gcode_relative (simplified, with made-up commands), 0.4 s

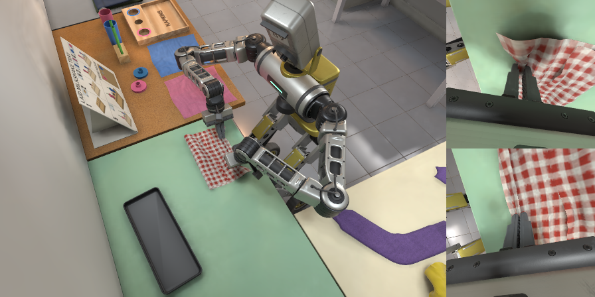R 337 -30 16, 5 36 -93, 99 -14 0, 2. L 356 108 16, -5 -36 -93, 99 -15 0, 7. Base. Camera 709 603 1022, -28 -48 -83, -85 53 -1

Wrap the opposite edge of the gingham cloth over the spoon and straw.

T1 G91 G1 X31.8 Y-4.0 Z49.0 A0.0 B0.0 C0.0 S0.0
T2 G91 G1 X31.5 Y-4.4 Z49.3 A0.0 B0.0 C0.0 S7.2
